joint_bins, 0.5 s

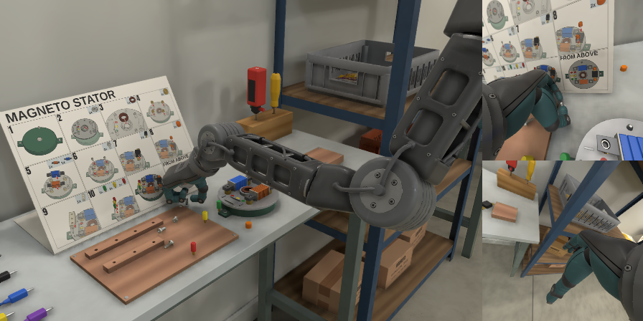R joints 77 31 -103 130 33 -91 103, 384 -29 169, 0 0 -100, 100 1 0, 96, tips 15 -12 123, 21 106 124, 4 106 125, -13 107 122. L joints -12 27 31 89 19 -54 40, 419 647 9, 22 -13 -97, -50 -87 0, 7, tips 18 -31 106, 18 -63 108, 6 -44 75, -10 -40 66. Torso joints 468. Base. Camera -501 780 529, 88 -25 -41, -27 -96 1

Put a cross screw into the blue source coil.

128 128 128 128 128 128 128 255 128 128 128 128 128 128 128 128 128 128 128 128 129 127 127 125 127 130 128 5 128 124 128 128 132 128 128 128 128 128 128 128 128 128 128 128
